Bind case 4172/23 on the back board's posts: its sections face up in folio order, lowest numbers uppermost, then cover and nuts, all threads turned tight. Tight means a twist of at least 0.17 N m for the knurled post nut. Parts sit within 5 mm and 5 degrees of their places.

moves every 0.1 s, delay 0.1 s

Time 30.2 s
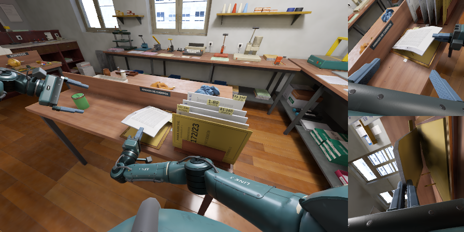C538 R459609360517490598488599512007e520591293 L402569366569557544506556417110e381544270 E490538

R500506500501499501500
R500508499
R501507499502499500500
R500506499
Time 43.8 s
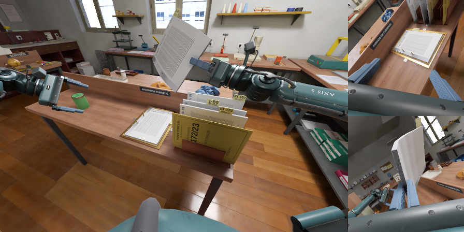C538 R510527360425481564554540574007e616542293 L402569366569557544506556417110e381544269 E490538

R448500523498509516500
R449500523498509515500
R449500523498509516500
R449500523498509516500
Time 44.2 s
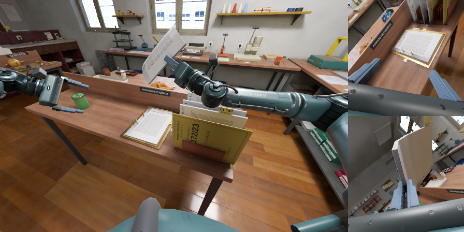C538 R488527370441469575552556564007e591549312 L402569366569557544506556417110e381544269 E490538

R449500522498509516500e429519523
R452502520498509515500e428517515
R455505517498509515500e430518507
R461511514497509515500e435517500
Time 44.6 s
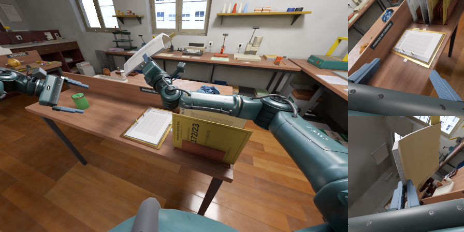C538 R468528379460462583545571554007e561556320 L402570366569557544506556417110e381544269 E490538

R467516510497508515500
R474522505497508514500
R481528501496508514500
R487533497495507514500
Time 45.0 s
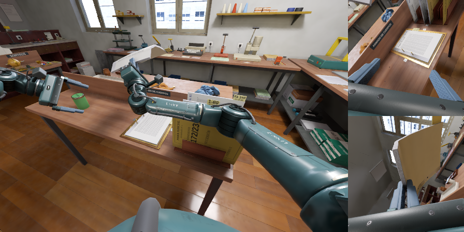C538 R456536383480461590534583543007e538564316 L402569366569557544506556417110e381544270 E490538

R493537493494507513500
R500542488493506513500
R505547484493506513500e488524485
R509551482493506512500e493525485
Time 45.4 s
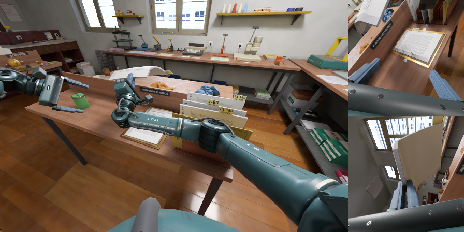C538 R454553380497470595520593530007e529573309 L402569366569557544506556417110e381544270 E490538

R511554481493506512500e495526484
R512555480492506513500e497527483
R512555479492506513500
R510551480494505511500
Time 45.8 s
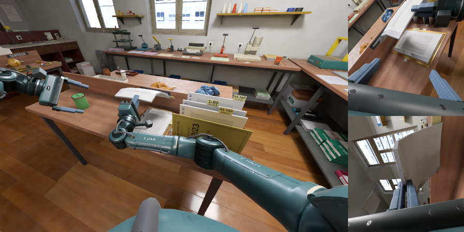C538 R458576372510484598504599516007e527585302 L402569366569557544506556417110e381544270 E490538

R507548482496503508500
R502542484498501505500
R499537486
R497530489501499501500
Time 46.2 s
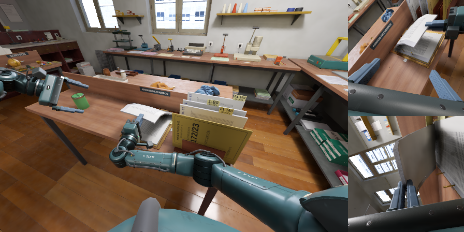C538 R461596364515492598494599509007e526592295 L402569366569557544506556417110e381544270 E490538

R498525491502499500500
R498518494502499500500
R499511496
R500505498
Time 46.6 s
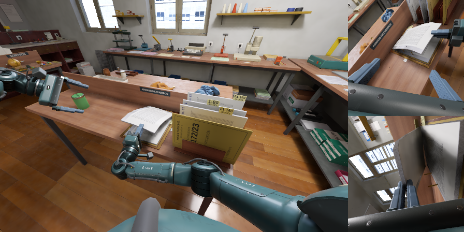C538 R460606361514491599493599510007e524595291 L402569366569557544506556417110e381544270 E490538

hold
hold
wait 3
R501498500
hold
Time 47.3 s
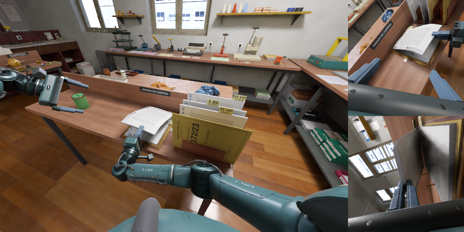C538 R460606361514491599493599510007e524595291 L402569366569557544506556417110e381544270 E490538

hold
hold
R500502501
R500505501
R499508499
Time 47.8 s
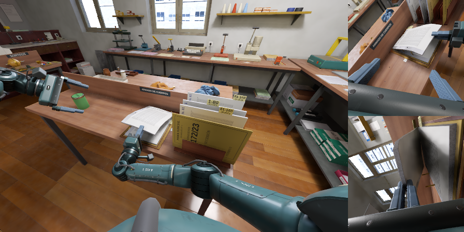C538 R460607361514491599493599510007e524595291 L402569366569557544506556417110e381544270 E490538

R499508498
R500507499
R500505499
R499505499
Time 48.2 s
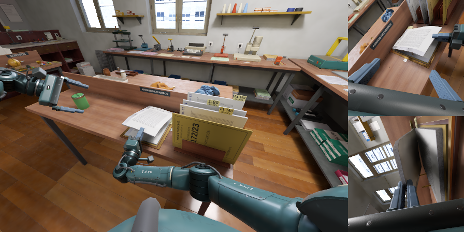C538 R460611361514491599493599510007e523596290 L402569366569557544506556417110e381544270 E490538

R499504498502499501500
R500504497
R501505498501499500500
R501505499
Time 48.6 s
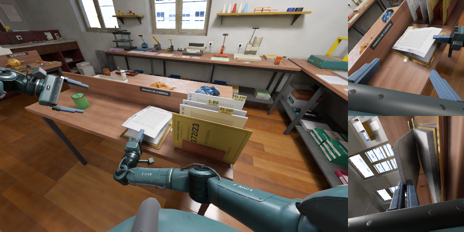C538 R459613360513490599493599511007e522596289 L402569366569557544506556417110e381544270 E490538

R502504500
R501504501
R500504501
R499504500
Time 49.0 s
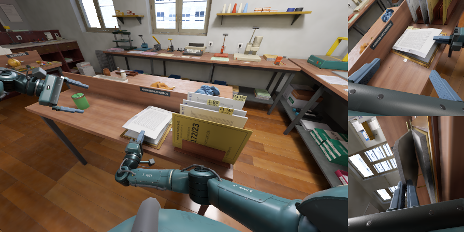C538 R460615360513490599493599511007e522597288 L402569366569557544506556417110e381544270 E490538

R499504499
R499504499
R500504498
R502504499
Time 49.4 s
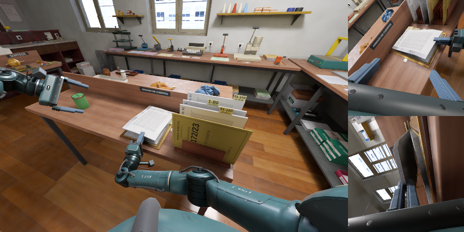C538 R459617359513490599493599510007e521597287 L402569366569557544506556417110e381544270 E490538

R502504500500499499500
R502503501498499497500
R501501502496499494500
R500499502494499492500e509497509
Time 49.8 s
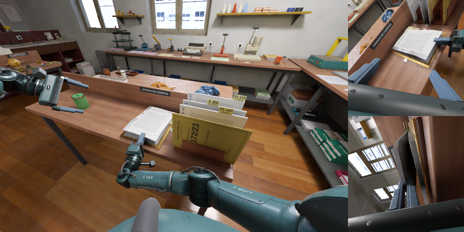C538 R460619360511494599497600507007e523598288 L402569366569557544506556417110e381544270 E490538

R500498502493499490500
R500498502492499489500
R501499501492499491500
R502502501494499497500
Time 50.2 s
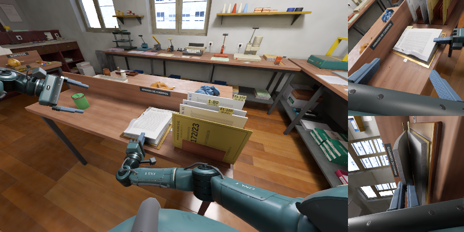C538 R460618360509503600510599496007e527597291 L402569366570557544506556417110e381544270 E490538

R502506501497501502500
R501507500499501505500
R500505499499502505500
hold
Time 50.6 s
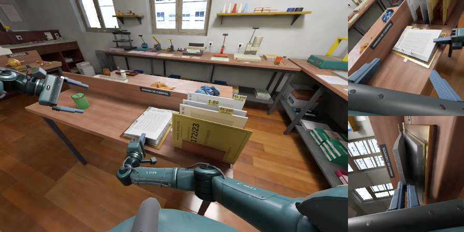C538 R460620360509508599505600492007e527598290 L402569366569557544506556417110e381544270 E490538

hold
R500500500
hold
hold
R500499500500500500510
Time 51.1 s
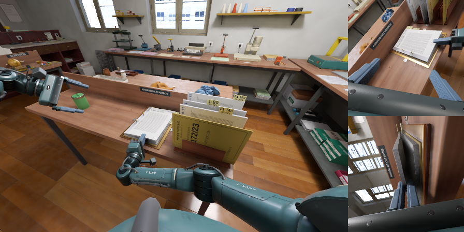C538 R460621360510508599504600491007e526598290 L402569366569557544506556417110e381544270 E490538

R500498500500500500507
R500497498
R501497495
R503498485
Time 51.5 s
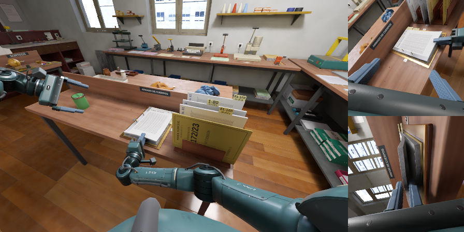C538 R460620359510508599504600491014e527598290 L402569366569557544506556417110e381544270 E490538

R504499476500500500512
R504496475500500498500
R503489481501500496500
R500475497502499491500
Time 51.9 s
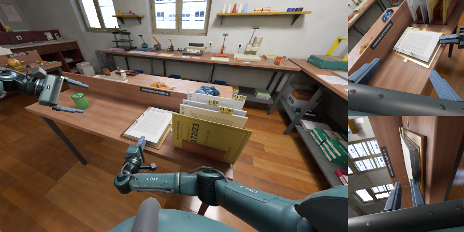C538 R462618350510508599507599492026e531601289 L402569366570557544506556417110e381544270 E490538

R497460512503498486500
R495450522504497482500
R494449525504497481500
R494446526505497481500e501472526
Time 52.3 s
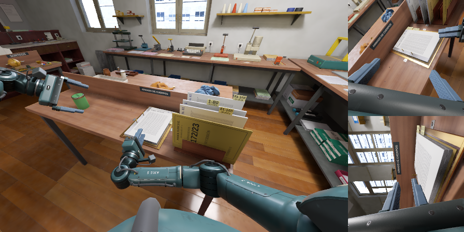C538 R460602356507502600527596496026e532594297 L402569366570557544506556417110e381544270 E490538

R493446525505497481500e501470525
R493446526504496481500e502469523
R493447526504496481500e502469521
R494447526504497481500e502467520
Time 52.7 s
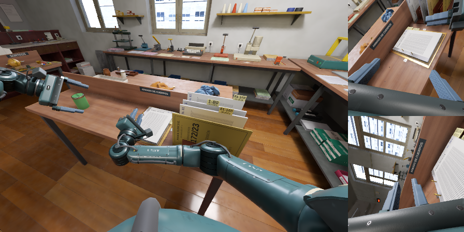C538 R457579366502494600552585504026e532581307 L402569366569557544506556417110e381544270 E490538

R494448525504497481500
R495449524504496481500
R498452523504496482500
R503456521504496483500
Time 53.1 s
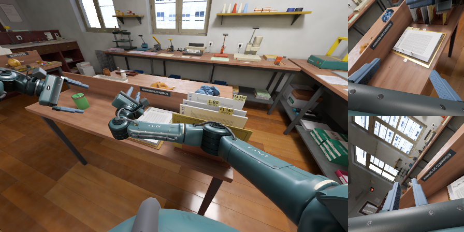C538 R455558377494489599573567512026e534567314 L402569366569557544506556417110e381544270 E490538

R508462518504495484500
R514468515504494485500
R520473512503493487500
R526480509503492488500e544484509
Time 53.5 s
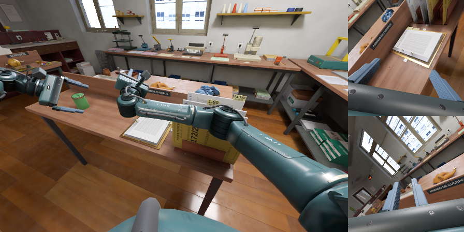C538 R459542384484485598585548521026e544558318 L402569366570557544506556417110e381544270 E490538

R532485507502492489500e550486506
R539491504502491490500e557488502
R544497501501490492500
R549502498501490493500
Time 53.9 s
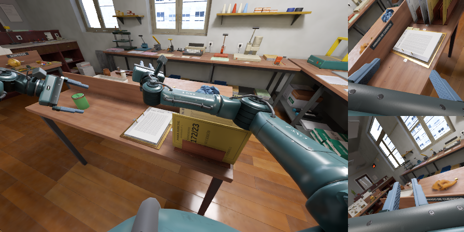C538 R474537386469486594588534534026e567554319 L402569366570557544506556417110e381544270 E490538

R553505496500489493500
R554506495500489494500
R555506496500489494500
R555507496501489494500
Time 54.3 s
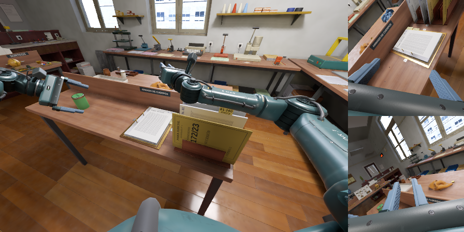C538 R495538384454489588584525547026e595552310 L402569366570557544506556417110e380544270 E490538

R556507496501489494500
R555507495500489494500
R555506495500489494500
R555506495501489494500
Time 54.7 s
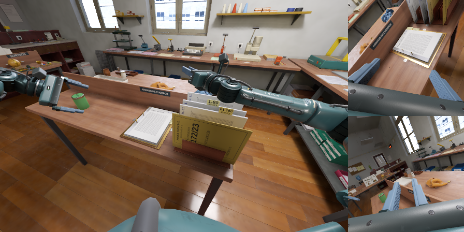C538 R519541383440493579578518561026e615549293 L402569366570557544506556417110e380544270 E490538

R555506495501489493500
R554507494501489493500
R555507494500489494500
R555508494500489494500
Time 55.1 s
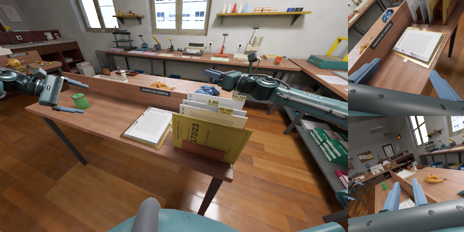C538 R542544380428498569569509572026e625547278 L402569366570557544506556417110e381544270 E490538

R554506495501489494500
R555507494501489494500
R554508494501488493500
R551511494500488493500
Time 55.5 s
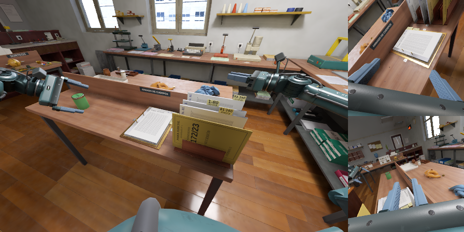C538 R566547378418505557557503582026e628546273 L402569366570557544506556417110e381544270 E490538

R545516495499488492500
R533529497497489490500
R520539499495489489500
R509538500495491491500
